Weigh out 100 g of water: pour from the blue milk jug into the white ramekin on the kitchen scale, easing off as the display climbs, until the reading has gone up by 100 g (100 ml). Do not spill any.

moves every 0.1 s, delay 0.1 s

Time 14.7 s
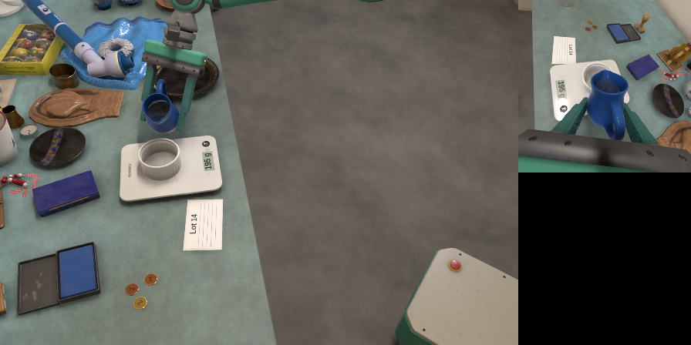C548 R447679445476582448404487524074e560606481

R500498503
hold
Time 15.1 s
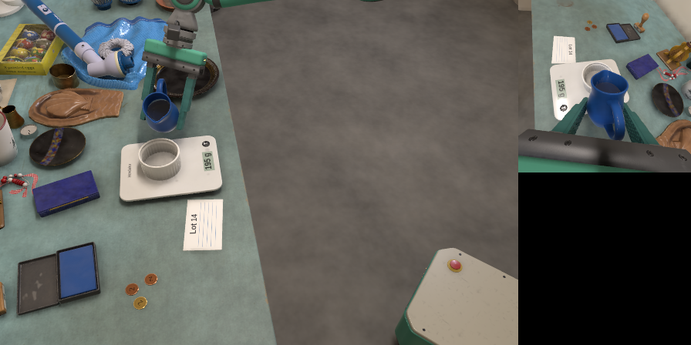C548 R447679446476582448404487524074e560606481

R501495496507500500500
R501496495509500501500
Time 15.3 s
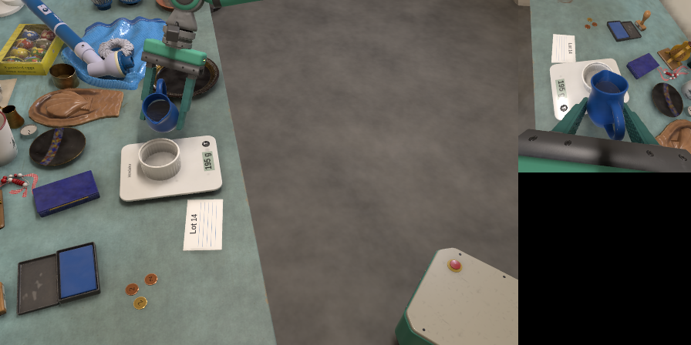C548 R447678446476584451404486524074e560605481

R500497495510500501500
R500499498511500500500
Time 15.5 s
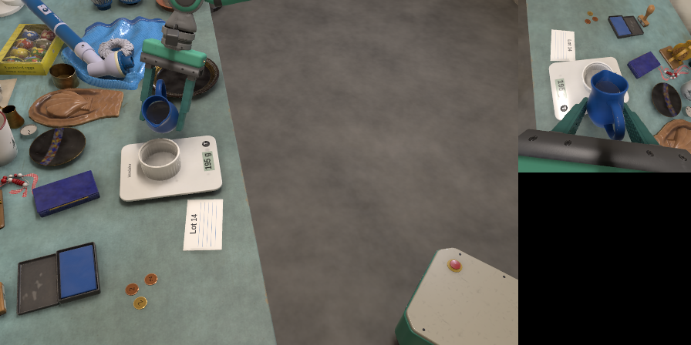C548 R447678445476587456404484523074e560603483

R500499500512500500500
R501500502512500500500e495484498
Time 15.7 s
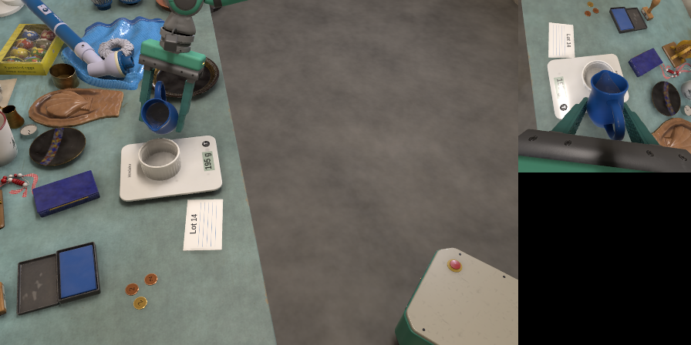C548 R447678444475591466404482521074e560600483

R501502504511500500500e494485496
R501503506510500500500
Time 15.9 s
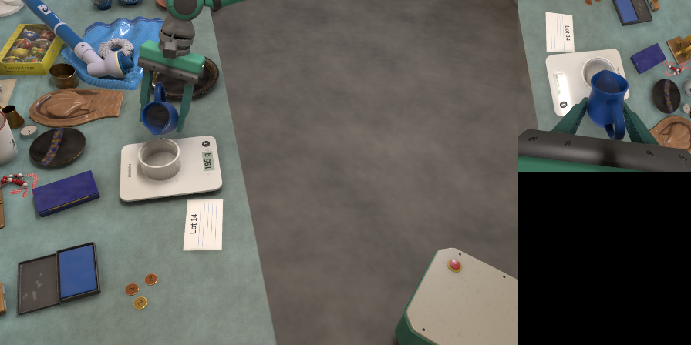C548 R447678445475593474404480519074e559597483

R500504506508500500500
R500503504505500500500
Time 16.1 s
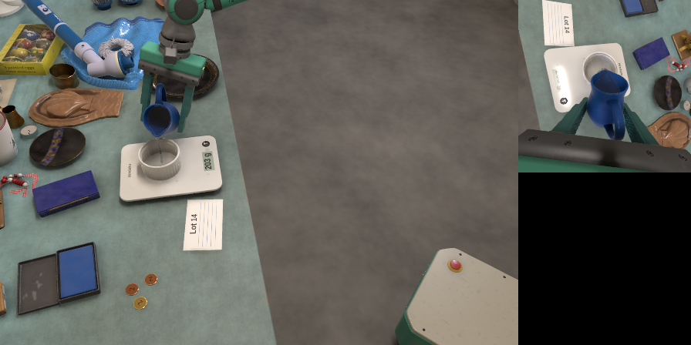C548 R447679446475595479404479518074e558595482

R500502502503500499500
R500501503503499500500
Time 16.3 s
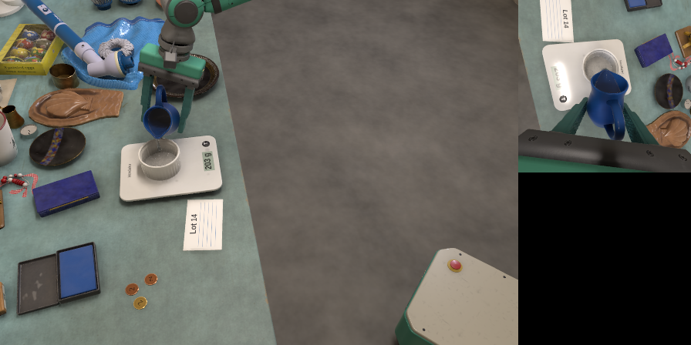C548 R447681447475596484404478517074e557594482

R500500503503500500500
R500500503503500500500
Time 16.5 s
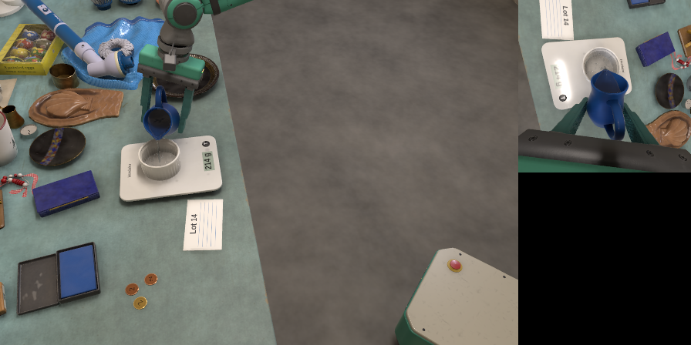C548 R447681448476596486404478516074e557594481

R500500502503500500500
R500500503
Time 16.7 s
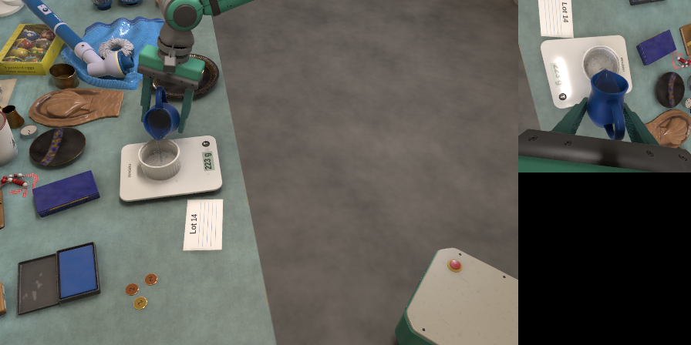C548 R447682448476596488404478516074e556594480

R500499502502500500500
R501498502503500500500
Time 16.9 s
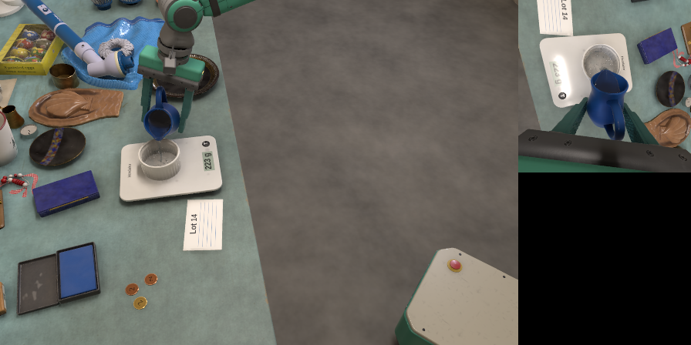C548 R447682449476596489404477516074e556593480

R501498500503500500500
R501498499503500500500
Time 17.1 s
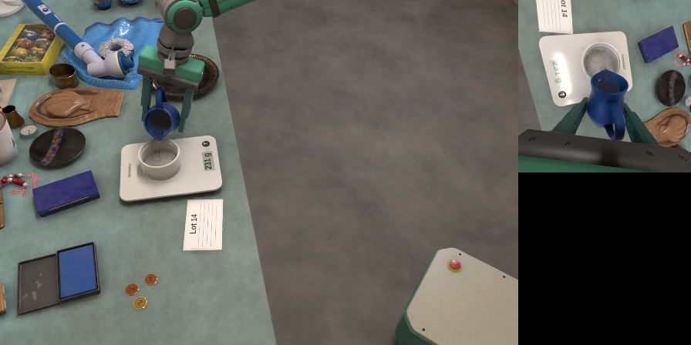C548 R447681449476597492404477515074e556593480

R500499500502500500500
R500498502502500500500
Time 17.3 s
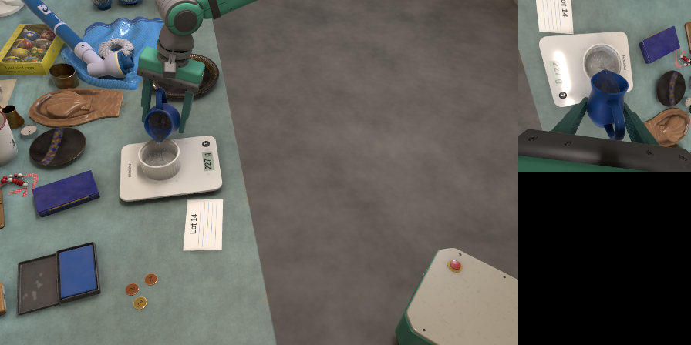C548 R447681448476597494404477514074e556592479

R500498503502500500500
R500498501502500500500
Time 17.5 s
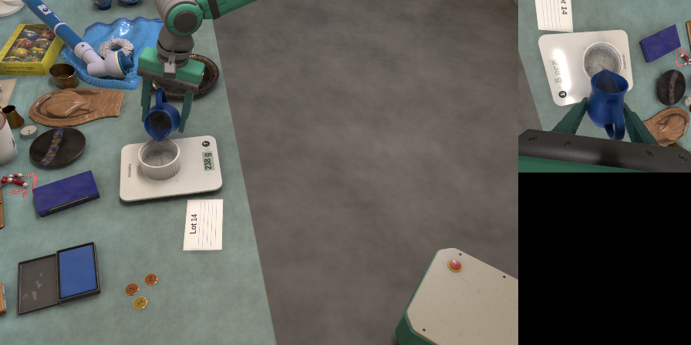C548 R447681449476597495404477514074e555592479

R500498501502500500500
R500498500503500500500
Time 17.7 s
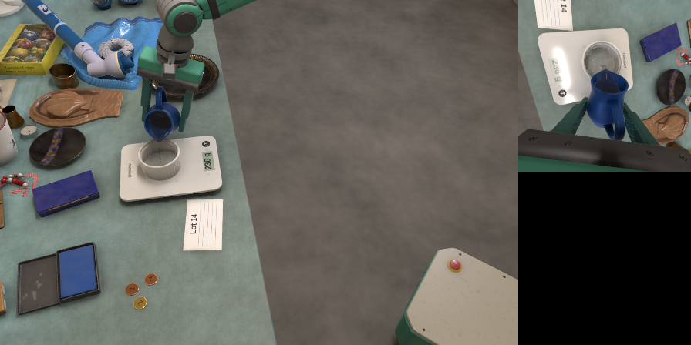C548 R447681449476597497404476514074e555591479

hold
R500498499502500500500
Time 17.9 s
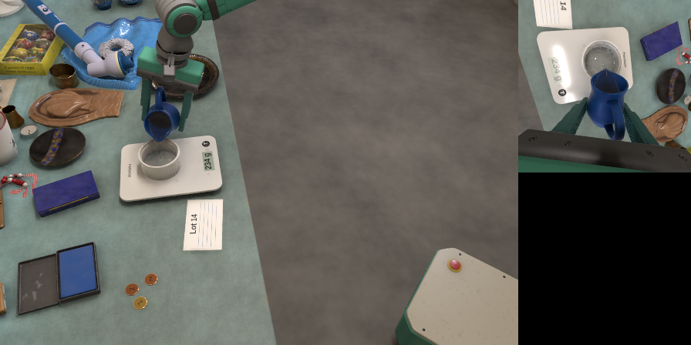C548 R447681449476597499404476513074e555591478

R500498500502500500500
R500498499502500500500
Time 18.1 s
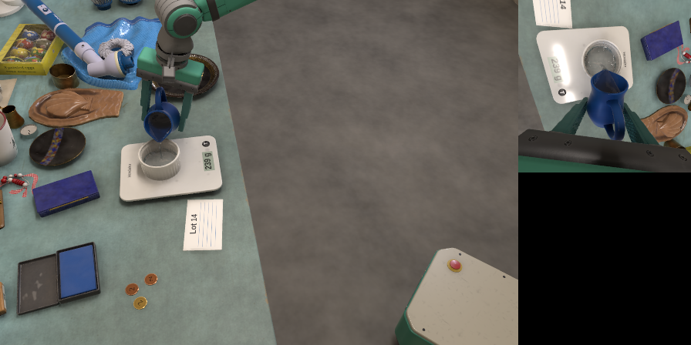C548 R447681449476597500404476513074e554591478

R501498500502500500500
R501498501502500500500
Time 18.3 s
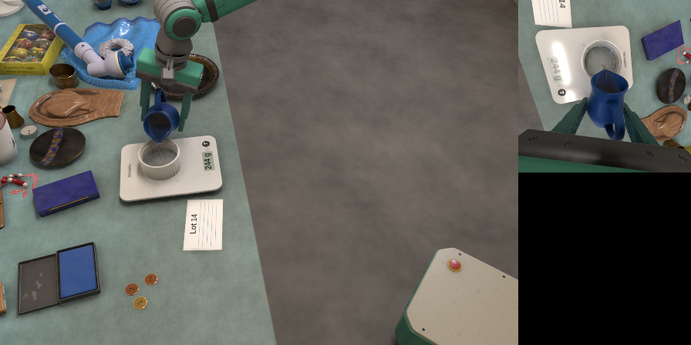C548 R447681449476597502404476513074e554590478

R500498500502500500500
hold
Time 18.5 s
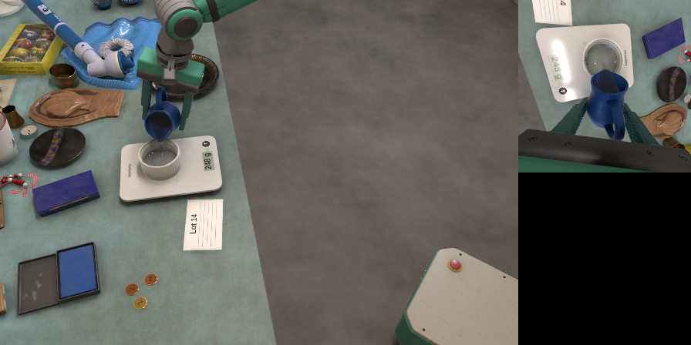C548 R447681450476597504404476512074e554590478

R500498498502500500500
hold
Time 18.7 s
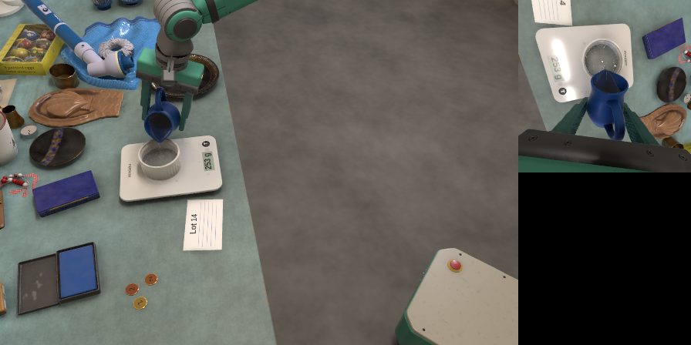C548 R447681450476597505404476512074e554589477

R500499499502500500500
R500499502
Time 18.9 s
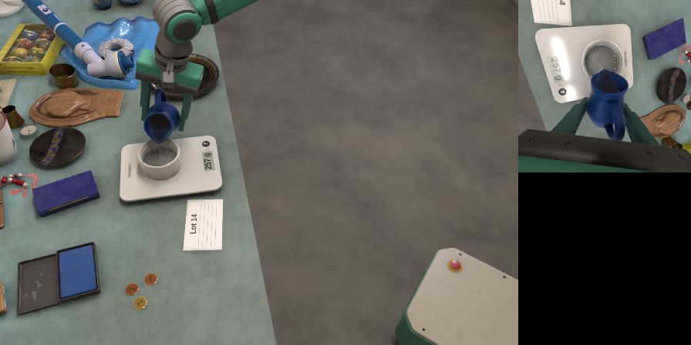C548 R447681449476597506404475512074e553589476

R500498501501500500500
R500498502501500500500
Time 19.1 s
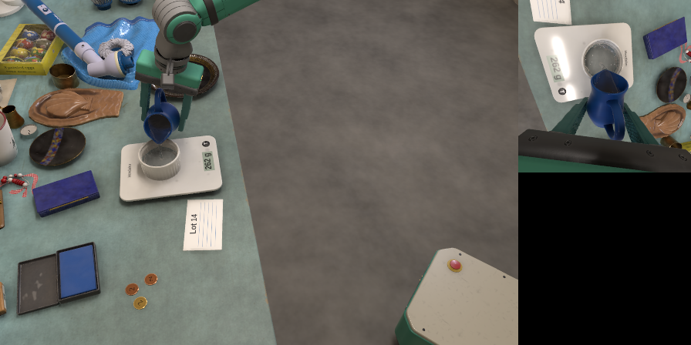C548 R447681449476597507404475511074e553589476

hold
hold
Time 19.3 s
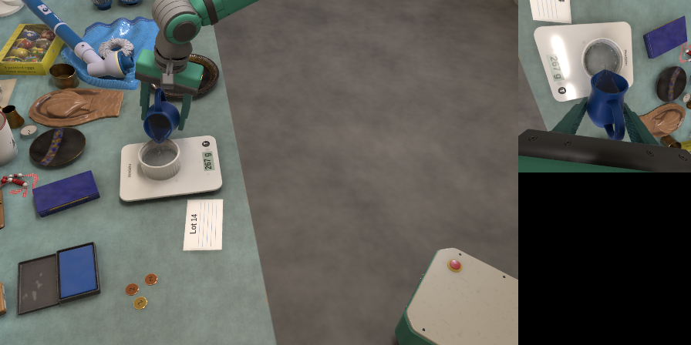C548 R447680450476597508404475511074e553589476

hold
R501498498
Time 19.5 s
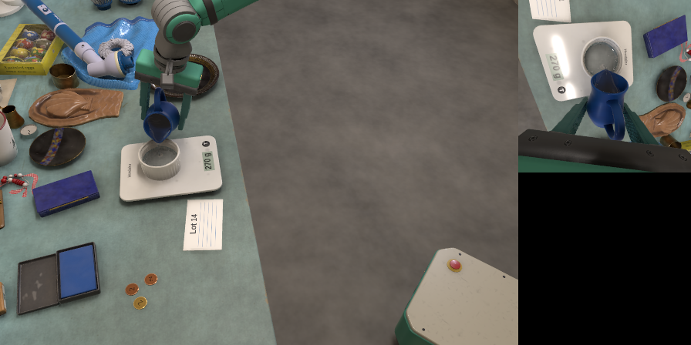C548 R447681450476597508404475511074e553589476

R501499500
R500499502
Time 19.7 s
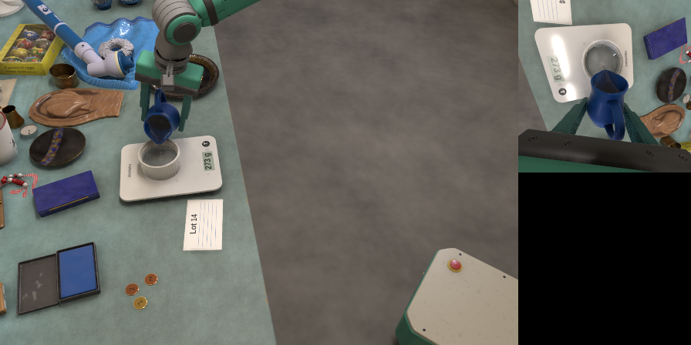C548 R447680449476597508404475511074e553589475

hold
hold
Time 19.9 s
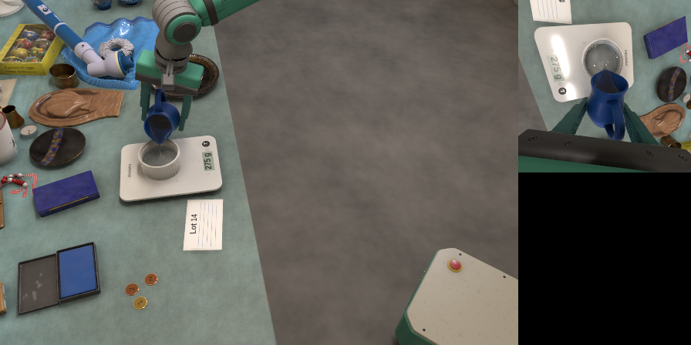C548 R447681449476597508404475511074e553589476

R500498500502500500500
R500497500503500500500
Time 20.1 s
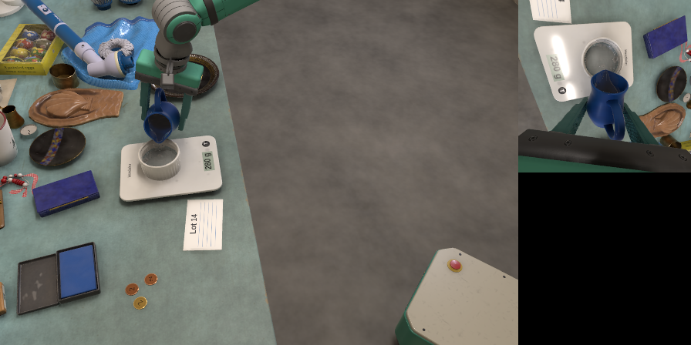C548 R447680450476597508404475511074e553589476

hold
R500497499501500501500
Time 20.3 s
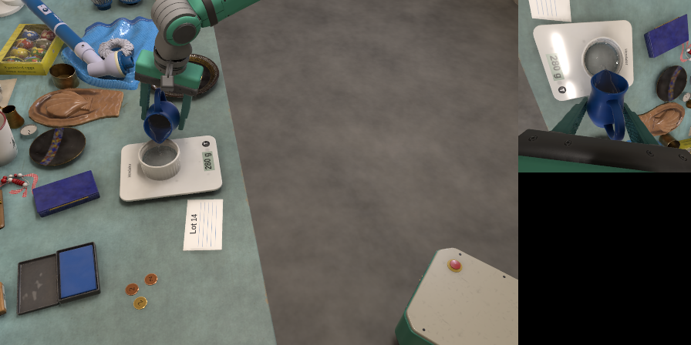C548 R447680450476597510404475511074e552588475

hold
R500498500501500500500
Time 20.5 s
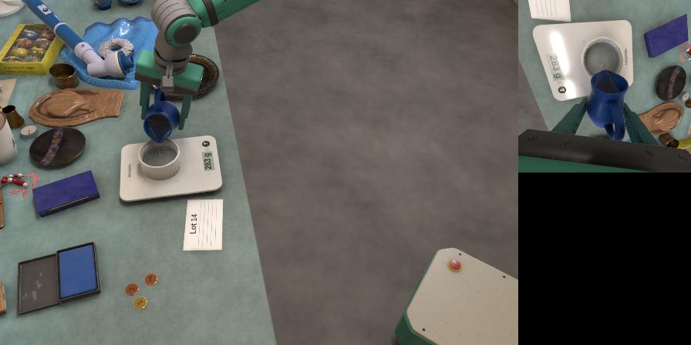C548 R447680449475596511404474511074e552588475

Re498496498
hold
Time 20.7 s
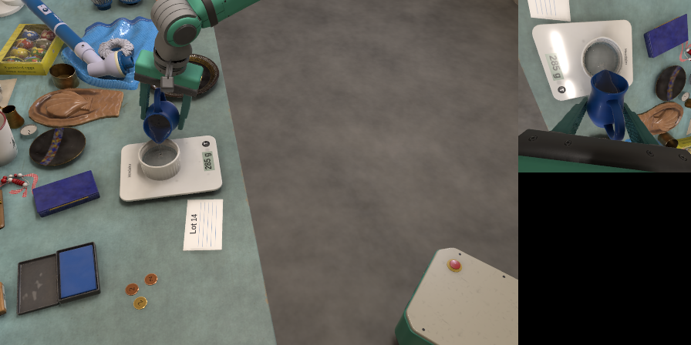C548 R447680450476596512404474510074e552588475

hold
hold
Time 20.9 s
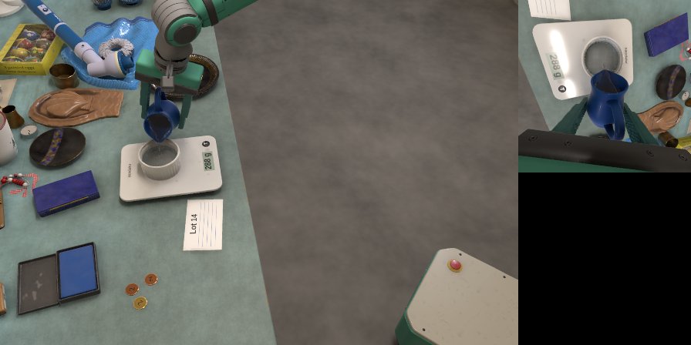C548 R447680450476596512404474511074e552587475

hold
hold
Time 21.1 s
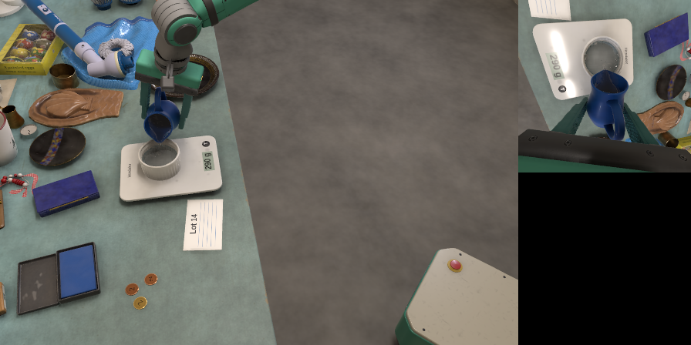C548 R447680450476596512404474511074e552587475

R499500498
hold
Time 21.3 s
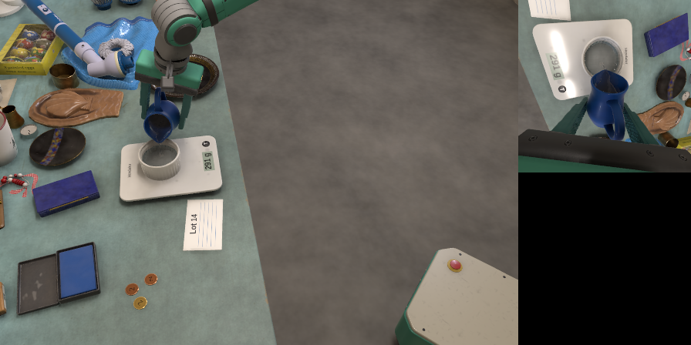C548 R447680450476596512404474511074e552587475

hold
hold
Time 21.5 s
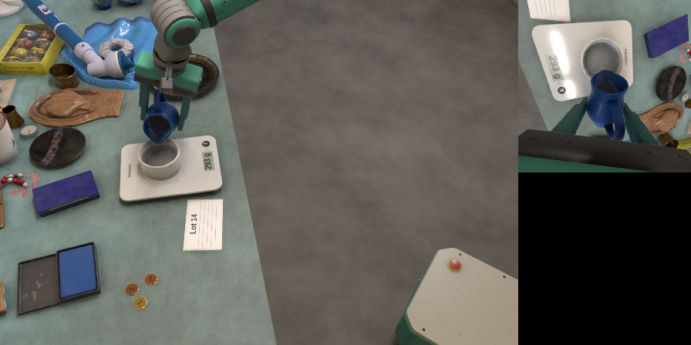C548 R447680449476596512404474510074e552587474

hold
hold
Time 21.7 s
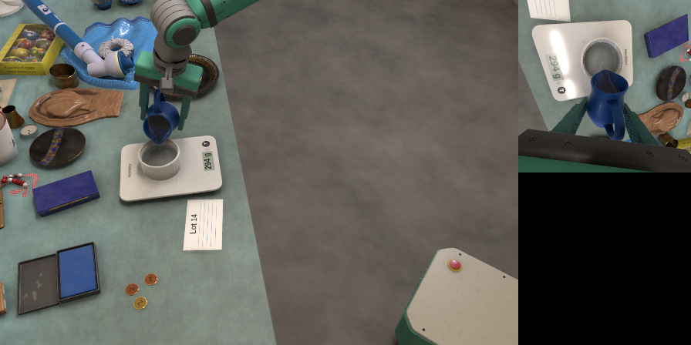C548 R447680449476596512404474510074e552587474

hold
R501500498495500500500
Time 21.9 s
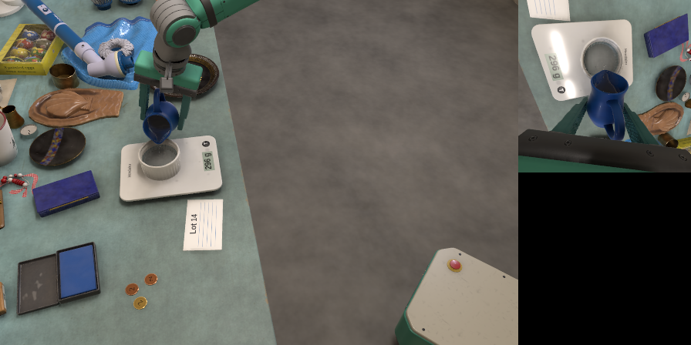C548 R447680449476596512404474510074e552587474

R501502500490500500500
R500504501486500500500
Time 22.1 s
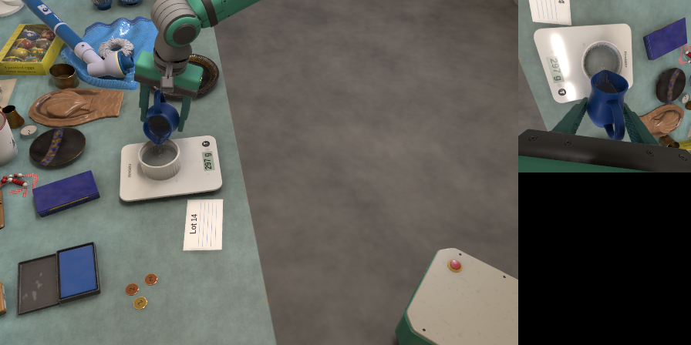C548 R447681448476597507404475511074e552588475

R499502498483500500500
R500498495484500501500
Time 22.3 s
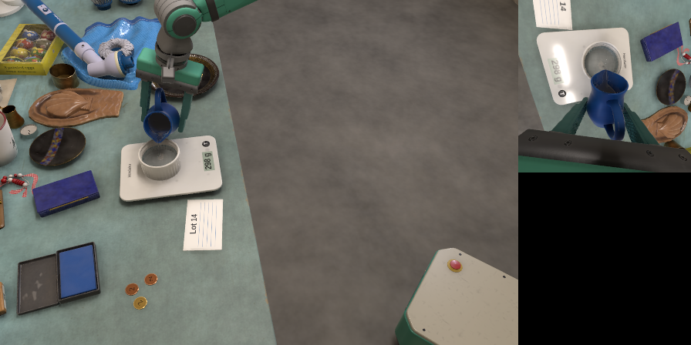C548 R447682449476597497404477514074e554591477

R500493492487500501500
R500491492490500500500
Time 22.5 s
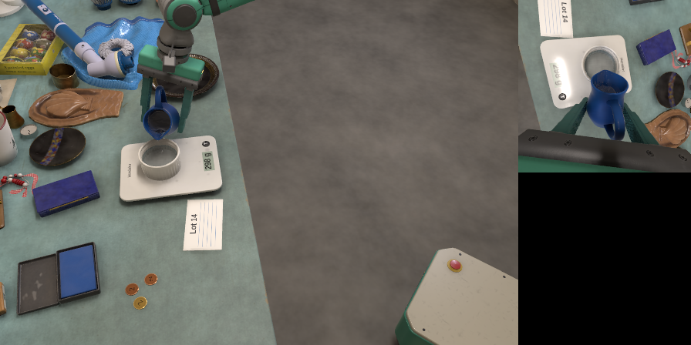C548 R447681447475596486404478517074e556594480

R500493494493500500500
R500496496496500500500
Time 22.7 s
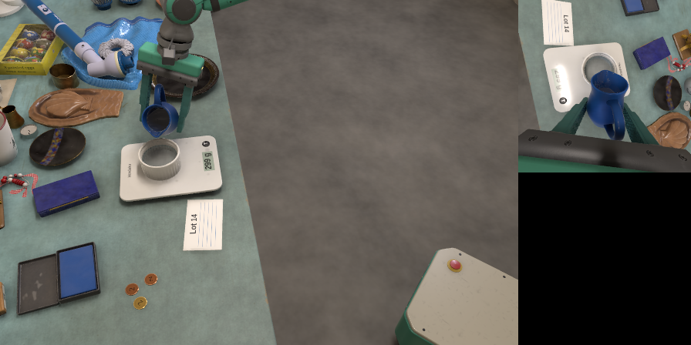C548 R447679446476595479404479518074e557595481

hold
hold
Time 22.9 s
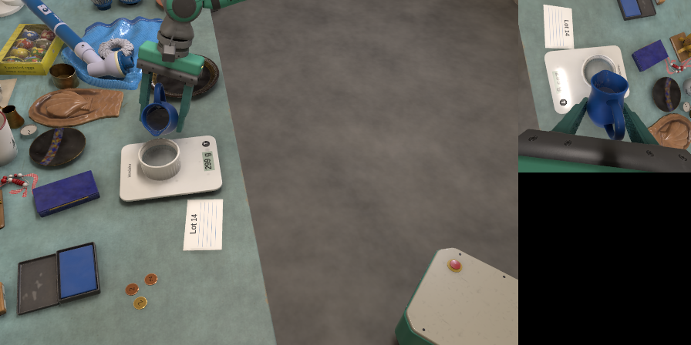C548 R447679445476594477404480518074e558596482

hold
hold
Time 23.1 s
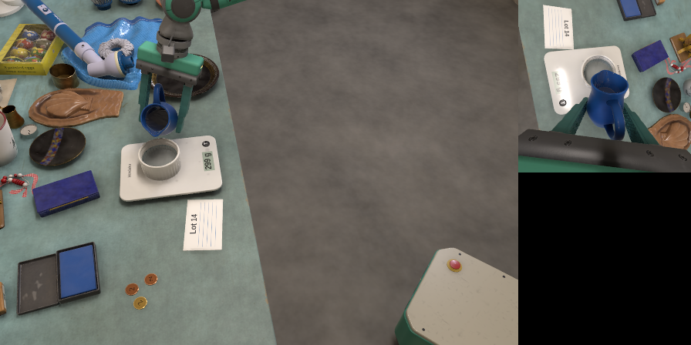C548 R446679445476594477404480518074e557596482

hold
R501499500
